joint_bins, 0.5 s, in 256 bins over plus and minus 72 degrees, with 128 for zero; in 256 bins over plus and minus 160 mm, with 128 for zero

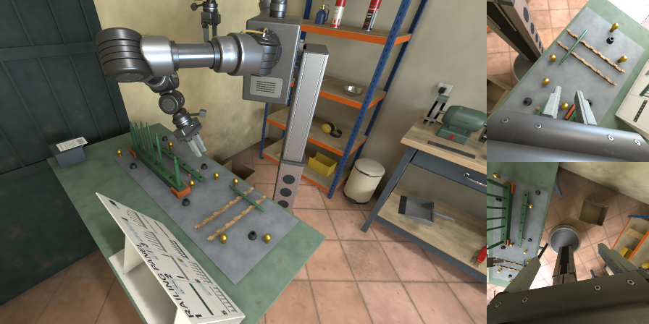R joints 156 17 -125 129 -41 42 -159, 361 -139 507, 0 0 -100, 0 -100 0, 110. L joints 98 46 -128 134 -68 10 -15, 254 327 199, -47 4 -88, 12 99 -2, 27. Torso joints 906. Base. Camera -37 1026 710, 14 -79 -60, -98 -21 6

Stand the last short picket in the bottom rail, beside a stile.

128 128 128 128 128 128 128 255 95 112 120 139 124 90 134 63 128 128 128 128
